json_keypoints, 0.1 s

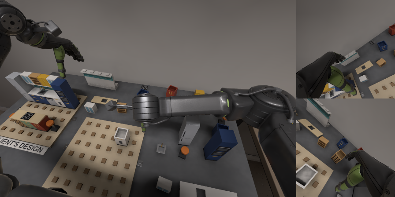R 401 94 128, 0 0 -100, 99 10 0, 95, tips 15 -8 124, 24 101 125, 6 102 125, -10 41 65, -21 39 60. L 462 397 296, -1 0 -100, -100 -1 1, 96, tips 15 12 123, 21 -106 124, 4 -106 125, -13 -107 122, -28 -104 102. Base. Head 12 47. Camera 101 20 579, 66 14 -73, 21 -98 0
{"right": {"points": [401.1, 93.5, 247.9, 343.6, 87.8, 128.1, 457.6, 99.7, 127.7], "thumb": [15.1, -8.1, 124.1], "index": [24.2, 101.1, 125.2], "middle": [6.4, 101.8, 125.5], "ring": [-10.0, 40.7, 64.6], "little": [-21.4, 39.2, 59.6]}, "left": {"points": [463.8, 397.6, 415.5, 404.4, 396.2, 296.2, 520.4, 397.9, 294.9], "thumb": [15.0, 12.0, 123.1], "index": [21.1, -105.6, 124.2], "middle": [4.0, -106.2, 125.3], "ring": [-12.6, -106.9, 121.5], "little": [-28.1, -104.4, 102.2]}, "base": [0.0, 0.0, 0.000], "head": [0.210, 0.821]}

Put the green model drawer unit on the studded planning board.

{"right": {"points": [433.1, 50.9, 244.8, 376.0, 41.6, 125.0, 489.0, 60.4, 124.5], "thumb": [15.0, -8.2, 124.8], "index": [24.1, 101.0, 125.3], "middle": [6.4, 102.0, 125.4], "ring": [-10.0, 40.7, 64.8], "little": [-20.7, 39.1, 59.1]}, "left": {"points": [463.6, 397.9, 415.4, 404.1, 396.6, 296.1, 520.1, 398.3, 294.7]}, "base": [0.1, 0.0, 0.000]}
